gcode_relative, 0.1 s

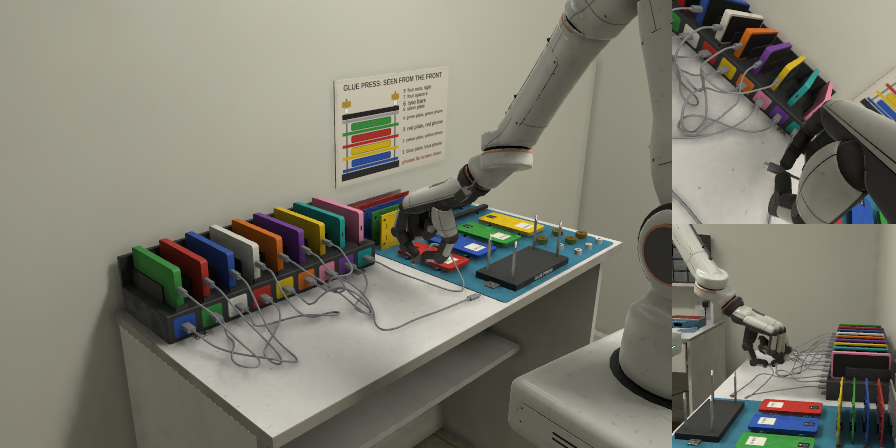R 607 -29 73, 11 0 -99, 95 29 10, 0, tips 24 53 155, 26 80 157, 9 63 89, -15 61 80, -32 59 72. Base. Camera -288 748 572, 79 -51 -34, -55 -84 -2

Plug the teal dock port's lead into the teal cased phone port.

G91 G1 X-0.1 Y0.4 Z1.0 A-0.8 B0.4 C-2.1 S0.6
